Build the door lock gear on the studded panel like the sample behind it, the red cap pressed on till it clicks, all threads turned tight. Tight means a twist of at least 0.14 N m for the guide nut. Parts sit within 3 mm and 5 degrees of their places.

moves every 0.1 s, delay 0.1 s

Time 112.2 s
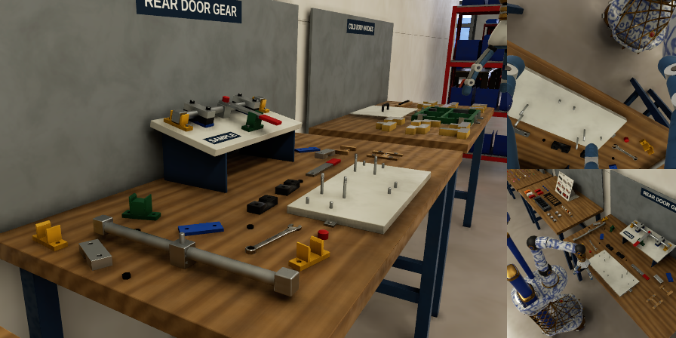C515 R640521497500600499450499413142t500418647i571541647m429541647e655450418

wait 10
R500498500t500506500i495497500m505497500
R500497500t500512500i490494500m510494500
Rt500511500i490494500m510494500
Rt500509499i491495499m509495499
Rt500506500i491495500m509495500
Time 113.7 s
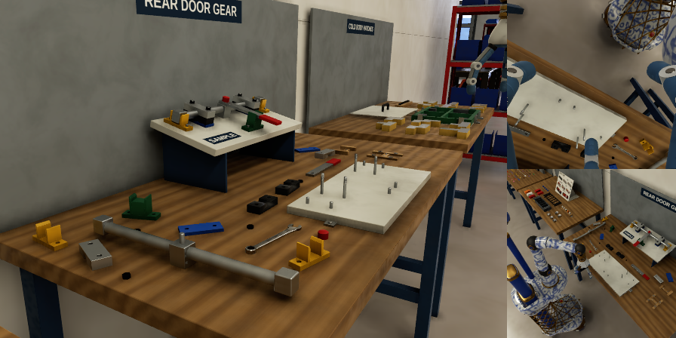C515 R640520497500600499450499413118t500433647i557533647m443533647e656450418

Rt500505500i490495500m510495500
Rt500506500i490494500m510494500
Rt500507500i490494500m510494500
R500499500t500508500i490494500m510494500
R500495500t500508500i490494498m510494498e500495500
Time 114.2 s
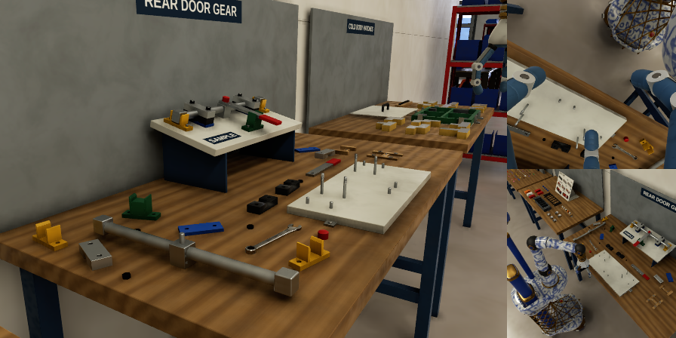C515 R640520497500600499450499413091t500442647i544525647m456525647e656450418

R500488500t500508500i490494494m510494494e500487500
R500480500t500508500i490494490m510494490e500481500
R500476500t500508500i489494488m511494488e500479500
R500476500t500511495i490494492m510494492e500479500
R500480500t500512490i491495496m509495496e500479500
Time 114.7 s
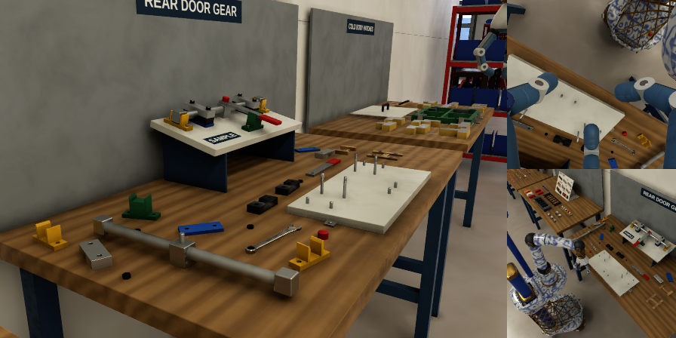C515 R640509497500600499450499413055t500456646i527515634m473515634e656441418

R500488500t500511488i493496499m507496499e499483500
Rt500512491
R500499500t500509495
Rt500507498
Rt500505500
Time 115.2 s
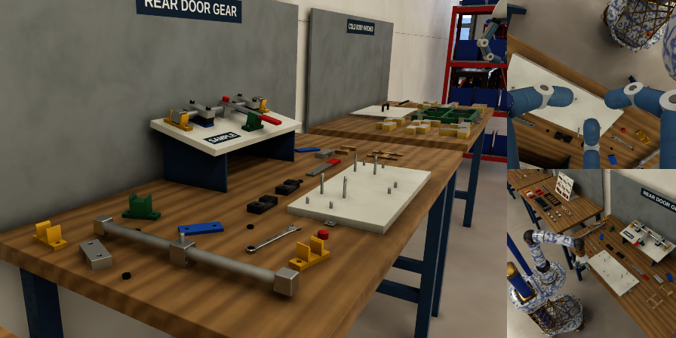C515 R640506497500600499450499413032t500474633i520511633m480511633e655437418

Rt500495502i497498498m503498498
Rt500502500i500500499m500500499
R498500500i501500500m499500500
R489501502501500499500
R470504506504500496500
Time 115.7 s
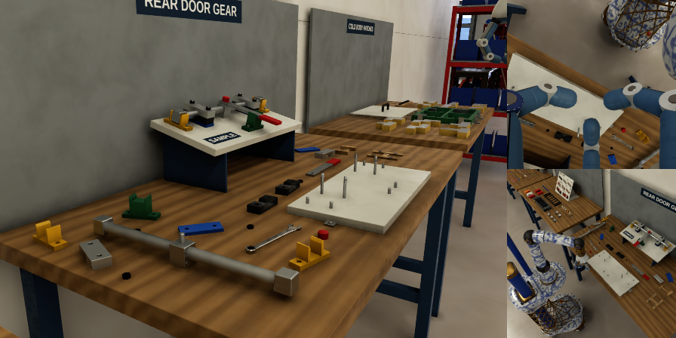C515 R637507497502600500450501413030t500476633i520511632m480511632e654437418

R446510508507500494500
R423518506508499494500
R403529498509499495500e450508508
R387544485509498497500e446513507
R380559467508497500500e442519505
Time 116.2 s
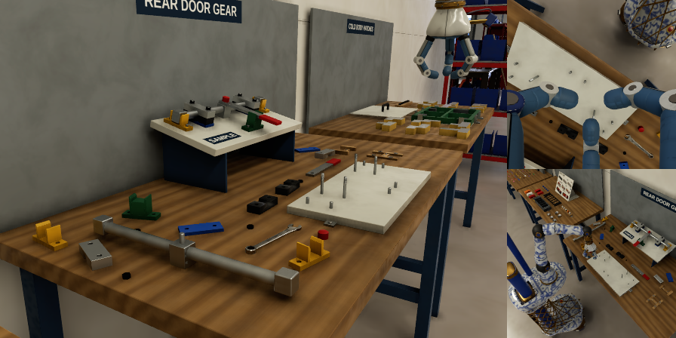C515 R595519498512598514452518414030t500477633i520511632m480511632e631441422

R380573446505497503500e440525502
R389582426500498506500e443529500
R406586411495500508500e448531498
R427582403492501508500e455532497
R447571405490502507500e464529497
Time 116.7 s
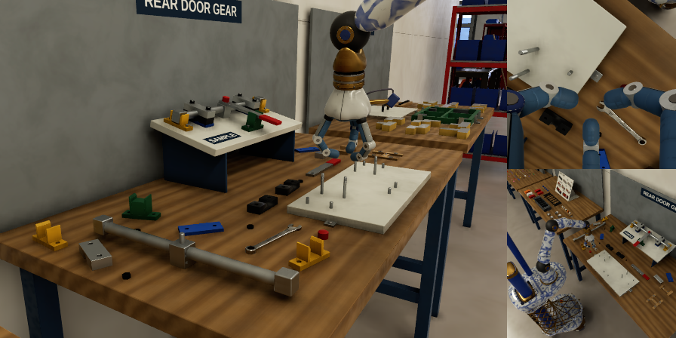C515 R541562459505599513453514413030t500477633i520511632m480511632e600457422

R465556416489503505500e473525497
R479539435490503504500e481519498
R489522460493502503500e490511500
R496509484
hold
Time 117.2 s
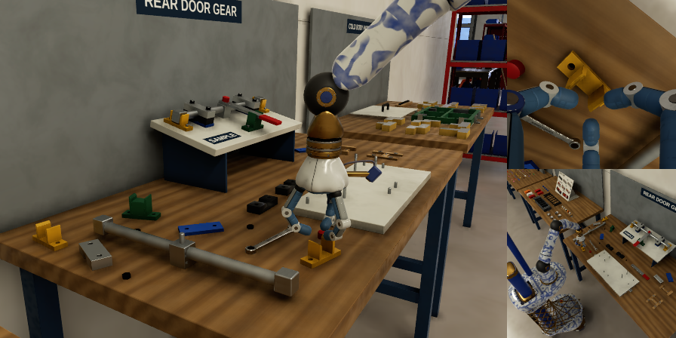C515 R530581430501600500449501414030t500477633i520511632m480511632e591466421

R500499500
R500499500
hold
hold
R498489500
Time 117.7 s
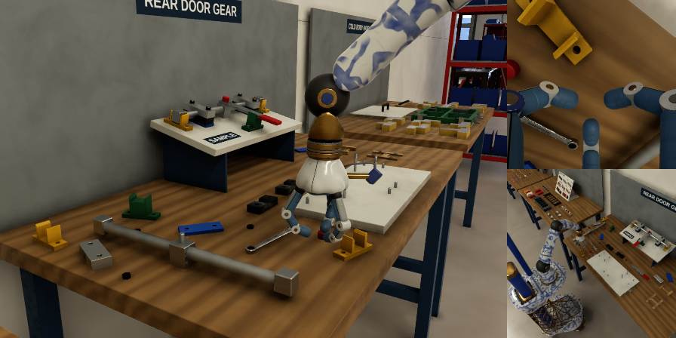C515 R530580430500600500449500414030t500477633i520511632m480511632e591466421

R495478500
R489472500
R484473500
R485479500
R490487500
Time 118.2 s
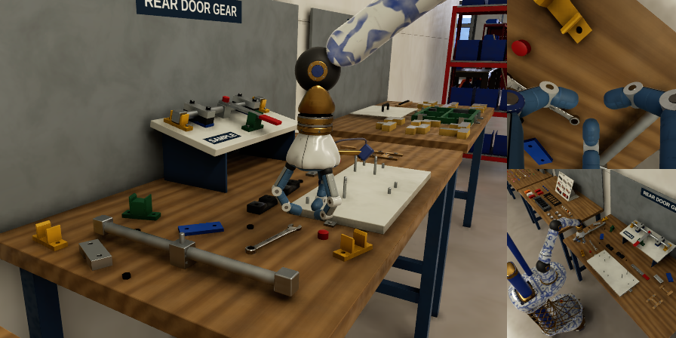C515 R523567430500600500449500414030t500477633i520511632m480511632e593464420

R495494500
hold
hold
hold
R513506505500504500500
R526513510500509500500
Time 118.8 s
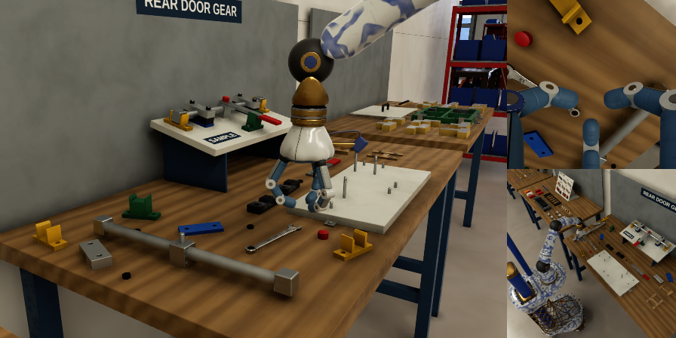C515 R524568431500600500447500415030t500477633i520511632m480511632e593463421

R537517513500513500500
R542519514500515500500
R543520515500515500500
R541519515500514500500
R531515511500511500500
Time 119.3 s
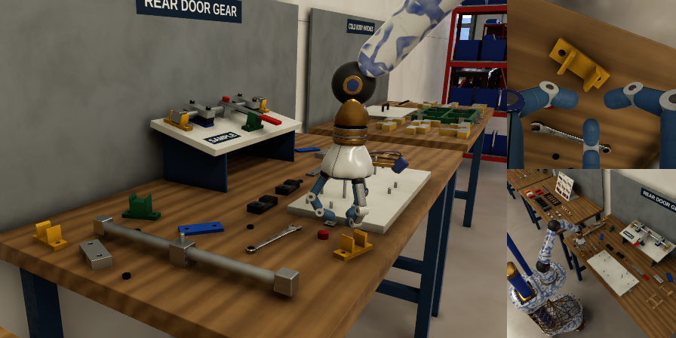C515 R547579439499600500426499433030t500477633i520511632m480511632e600457423

R520509507500507499500
R509504503500503499500
R503501501
hold
R500500500500500500500
hold
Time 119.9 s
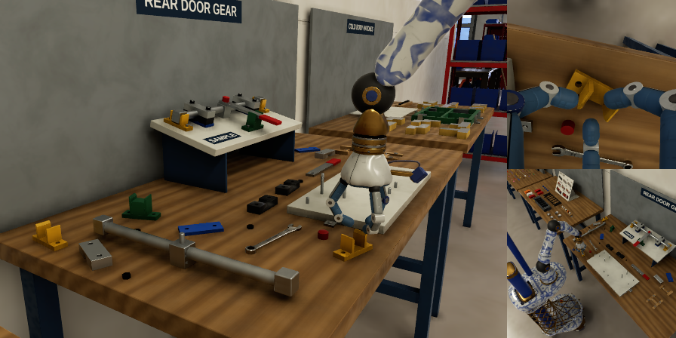C515 R551580440500600500423500436030t500477633i520511632m480511632e601456424

hold
R499505502
R497511504500501500500
R497513504
R499513502
R500512500
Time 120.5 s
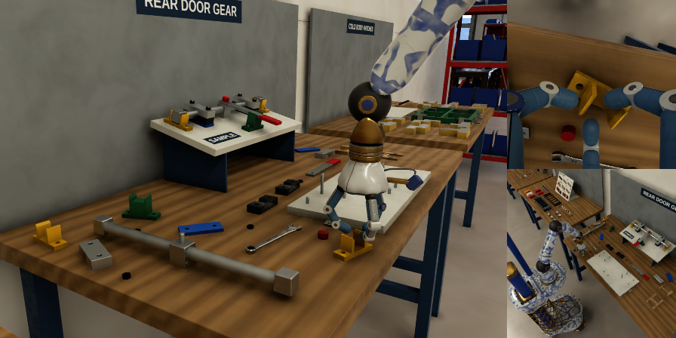C515 R550586441500600500422500437030t500477633i520511632m480511632e598459425

R500511500
hold
hold
R501500500
hold
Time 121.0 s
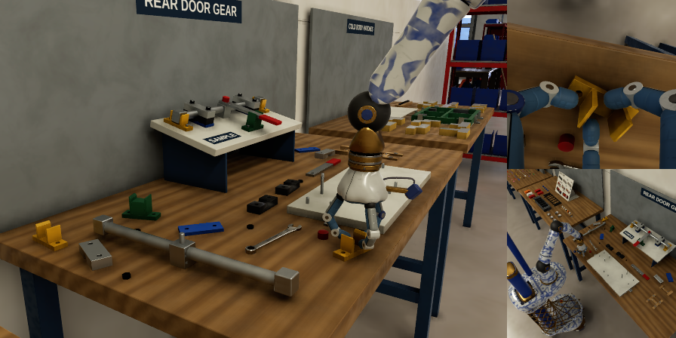C515 R550589441500600500422500437030t500477633i520511632m480511632e597461426

Rt500503500i498499500m502499500
Rt500505500i496498500m504498500
Ri496498500m504498500
Rt500504500i496498500m504498500
Rt500504500i496498500m504498500
Rt500504500i496498500m504498500
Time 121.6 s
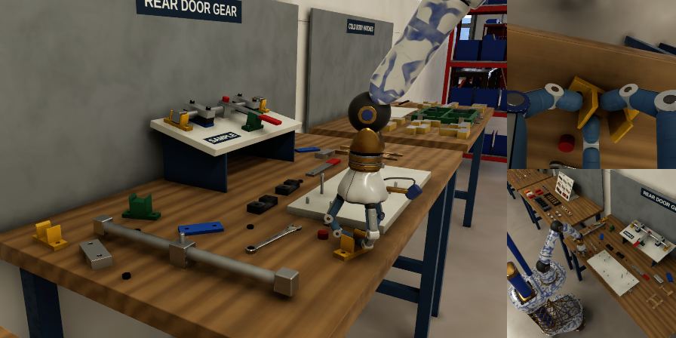C515 R550589441500600500422500437020t500482633i515509632m484509632e597461426

Rt500504500i496498500m504498500
Rt500504500i496498500m504498500
Rt500502500i496498500m504498500
Rt500499500i496497500m504497500
Ri501500500m504497500
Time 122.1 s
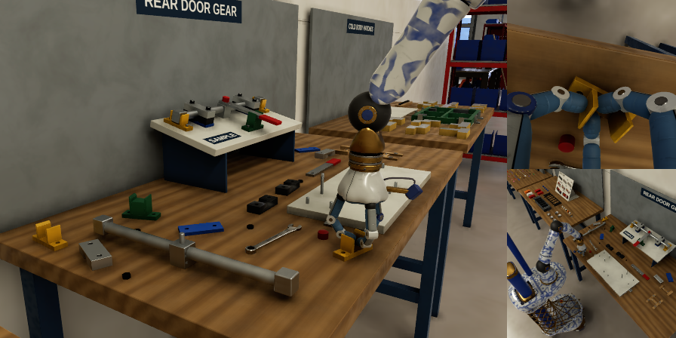C515 R550589441500600500422500437009t500487633i510506633m490506633e597461426

Rm505497499
Rm505497499
Rt500506496i493496495m505496495
Rt500511493i486492490m510493490
Rt500515490i482490486m514490485
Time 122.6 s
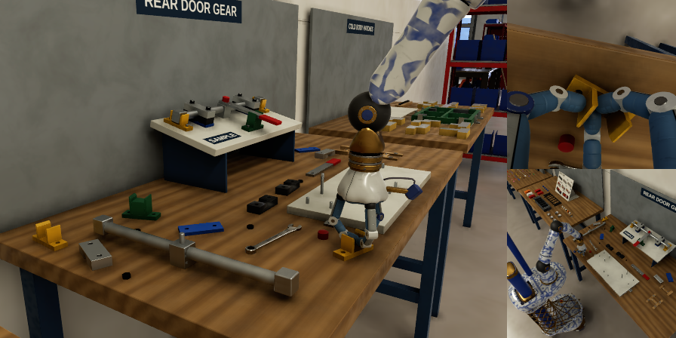C515 R550589441500600500422500437004t500486633i508505631m495504632e597461426

Rt500513491
Rt500513491m515490486
Rm515490485
hold
hold
Rt500513491
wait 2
R500492500
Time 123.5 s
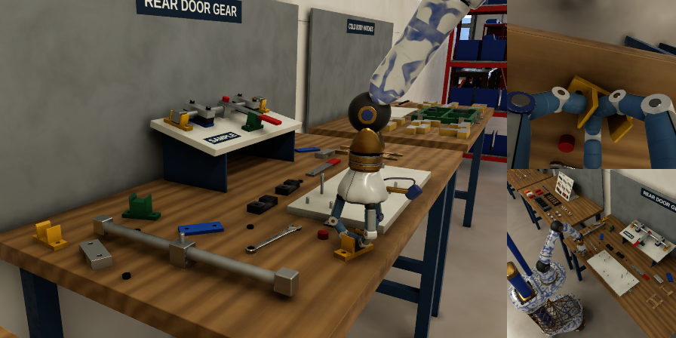C515 R550589441500600500422500437003t500487632i506505631m495505632e597461426

R500483500
R500471500i485490486
R500460500
R500453500
R500453500
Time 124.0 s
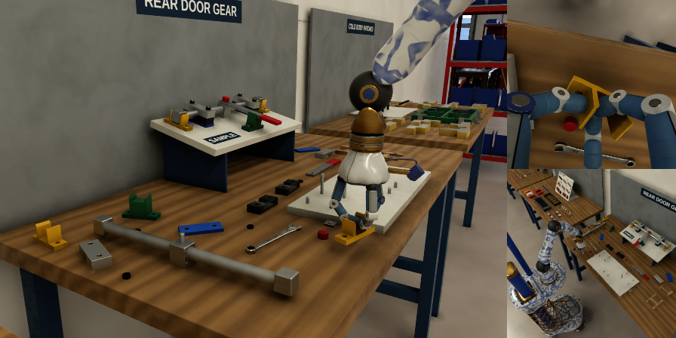C515 R550575441500600500422500437003t500487632i506505631m495505632e606453423

R500464500
R500476500
R500488500
R500496500
hold
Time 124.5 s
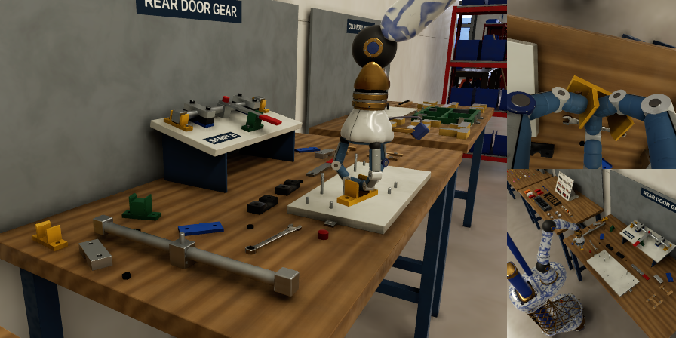C515 R550561441500600500422500437003t500487632i506505631m495505632e612449422

hold
hold
B502497500
B505490500
B509483499
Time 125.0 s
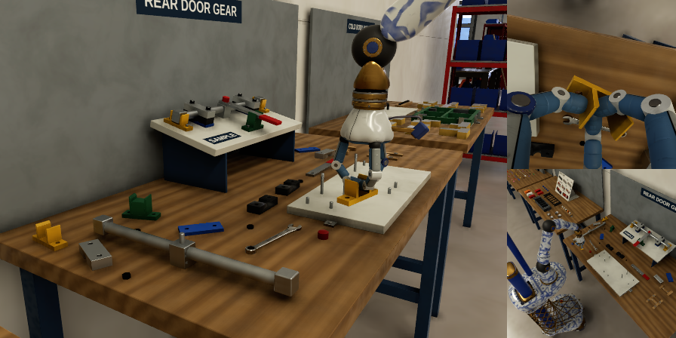C515 R550561443500600500422500437003t500487632i506505631m495505632e612449423

B512476499
B516470498
B519464498
B522458498
B525453498
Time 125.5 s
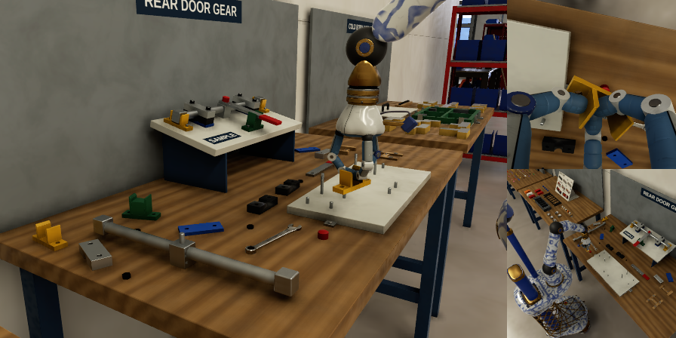C515 R551561463500600500422500438003t500487632i506505631m495505632e613449443

B527448498
B529444498
B531441498
B532439497
B533437497
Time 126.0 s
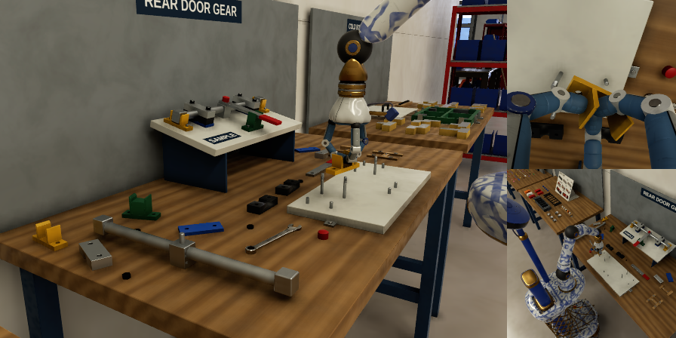C515 R553561503500600500421500438003t500487632i506505631m495505632e614449478

B533436497
B533436497
B533437497
B532439497
B531441498
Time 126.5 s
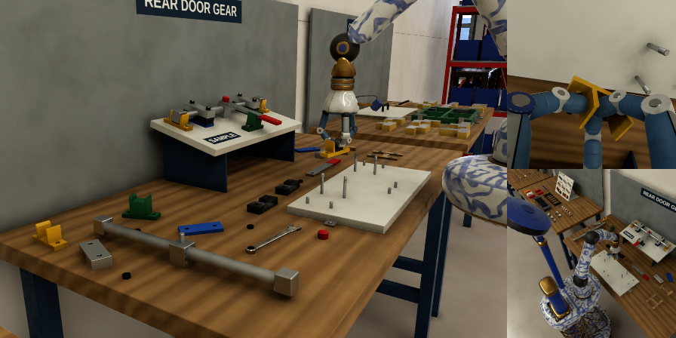C515 R556561538500600500421500439003t500487632i506505631m495505632e617449517

B530444498
B528447498
B525452498
B522457498
B520463498
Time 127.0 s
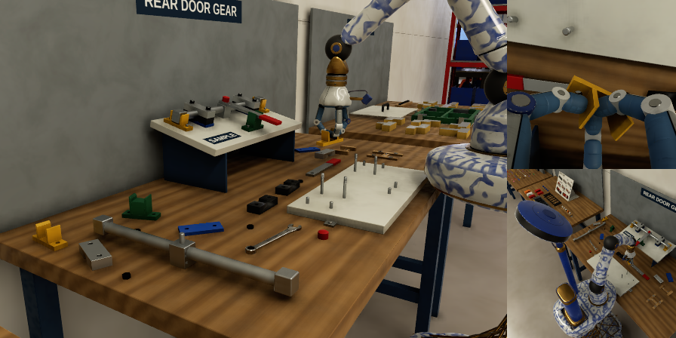C515 R559561570500600500420500440003t500487632i506505631m495505632e619449548

B517468498
B513475499
B509482499
B506489500
B503495500
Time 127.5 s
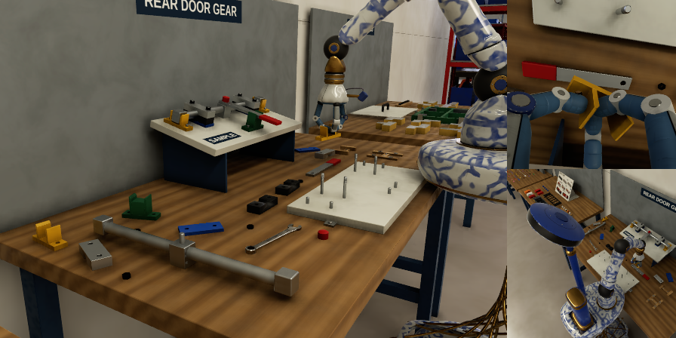C515 R560561585500600500420500440003t500487632i506505631m495505632e620449562

hold
hold
R501494499500498500500
R503490499500494500500
R508493498500485500500
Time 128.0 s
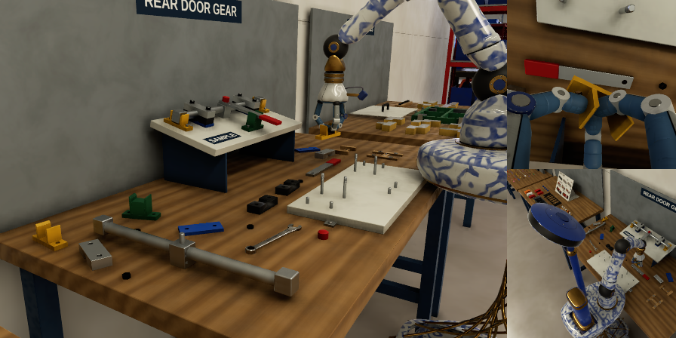C515 R560559584500600500424500435003t500487632i506505631m495505632e622448562

R512500496499476499500
R514503494499470499500
R515503494499468499500
R516503494499468499500
R515504494498468499500
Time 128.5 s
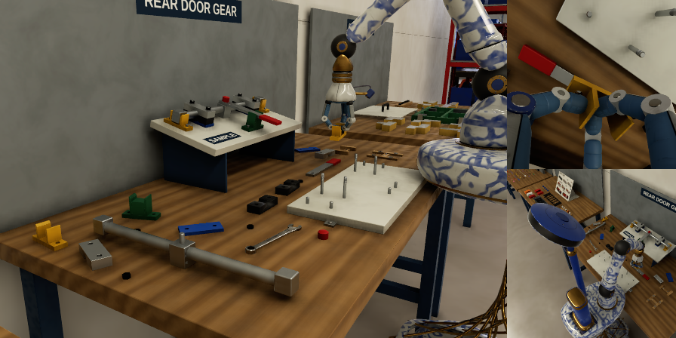C515 R568560582502600499465499406003t500487632i506505631m495505632e626446564

R515504494498468499500
R515504494498468500500
R516504494498468500500
R516504494498468500500
R515504494498467500500
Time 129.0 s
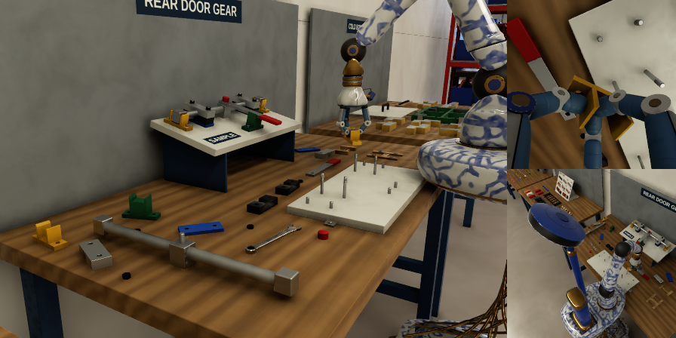C515 R576563578504600497524496403003t500487632i506505631m495505632e630444566

R515505494498467500500
R516507493498468500500
R516510493498468500500
R515517494498469500500
R514523494497472500500
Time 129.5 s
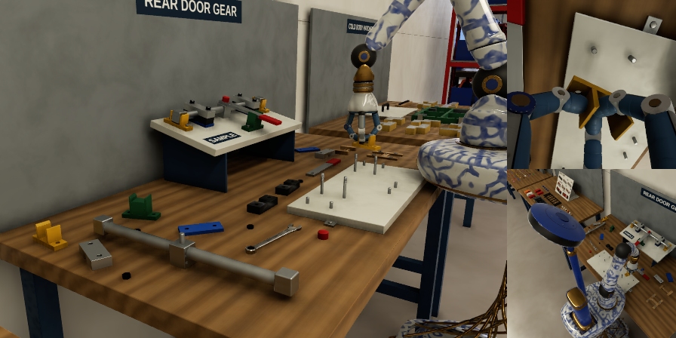C515 R584569575506600496575493434003t500487632i506505631m495505632e632444569

R510524495498482500500
R506520497499492500500
R502511499
hold
hold
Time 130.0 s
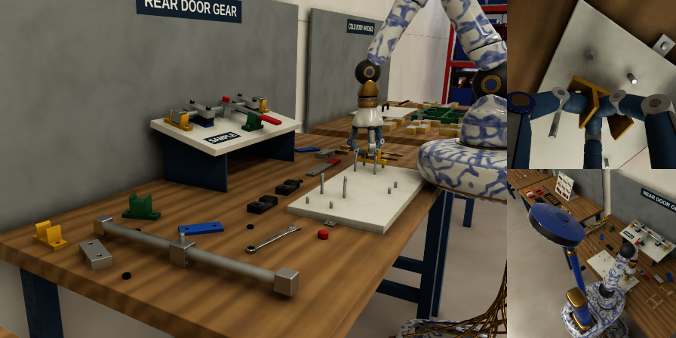C515 R587578573507600494585491448003t500487632i506505631m495505632e627447573

hold
hold
R505499510501501500500
R509500520e503499502
R509502521501501499500e501501504
R507505515
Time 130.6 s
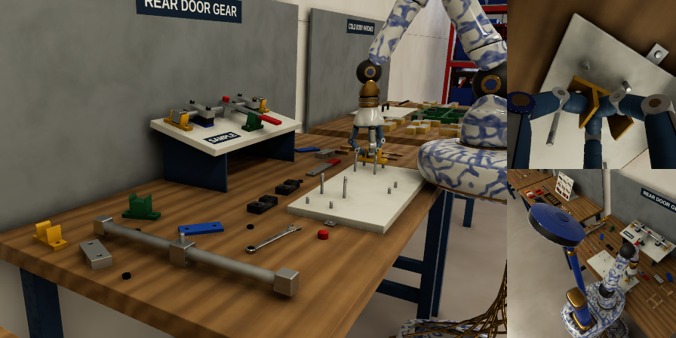C515 R589578579507600495585492447003t500487632i506505631m495505632e628447574

R504507508
R502508503
R500508500
R500508500
R500505500
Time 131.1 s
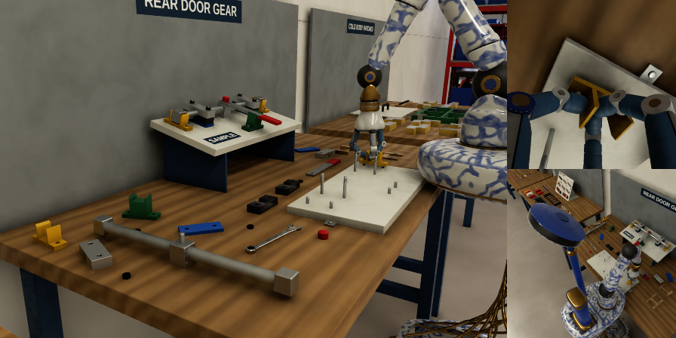C515 R591582581507600496584491447003t500487632i506505631m495505632e626450576

hold
hold
R500500499i486490487m514490486
Rt500505496i494495494m506495493
Rt500491502i511505503m488505503
Rt500482505i524512506m475513506
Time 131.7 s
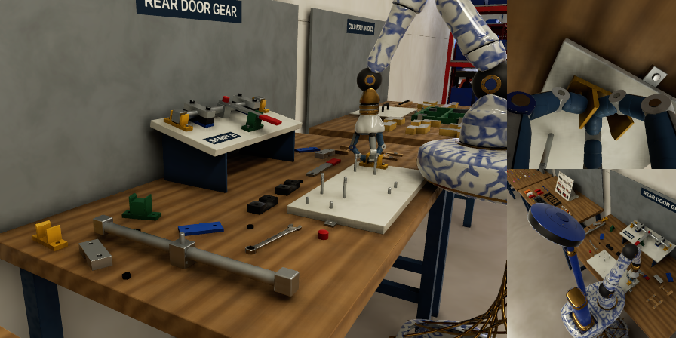C515 R591584581507600496584492447006t500485632i507505631m493505632e625450577

Rt500477505i524513506m474514506
R500500501t500480504m483509503
hold
Rt500498501i503502501
Rt500502500
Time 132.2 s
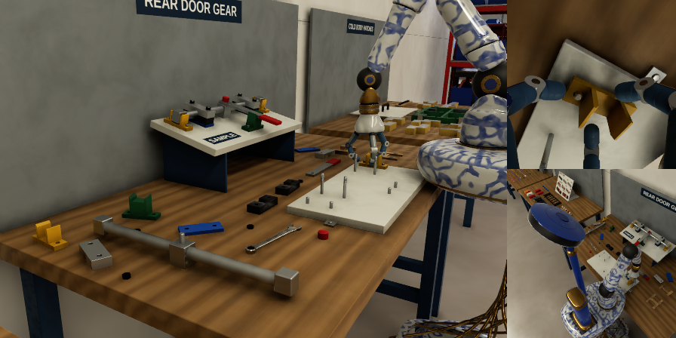C515 R591583582507600496584491447058t500461638i531518637m469518638e625450577

Rt500503500
hold
hold
R500497500
R497485505501503500500
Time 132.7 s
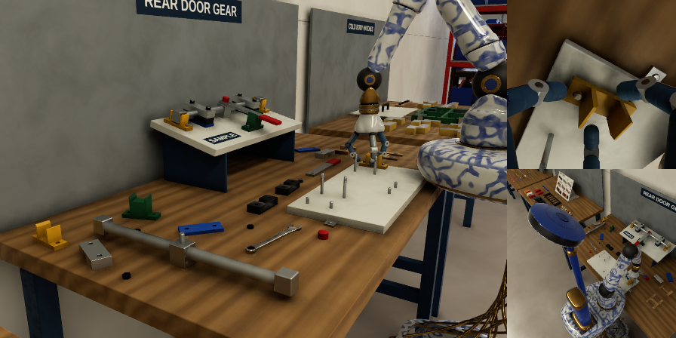C515 R591583581507600496584491447057t500464638i532518638m468518638e625450576

R493474512501509500500
R487478526502521500500
R481490540502532500500
R478500546502537500500
R479504547503538500500
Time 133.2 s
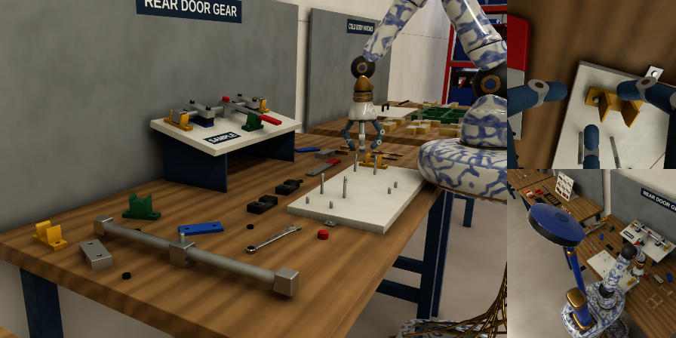C515 R584575595506600496560493420057t500464638i532518638m468518638e627450579

R479505547504539500500
R479506547503539501500
R479506547503538501500
R480506547503538501500
R479506547503539501500
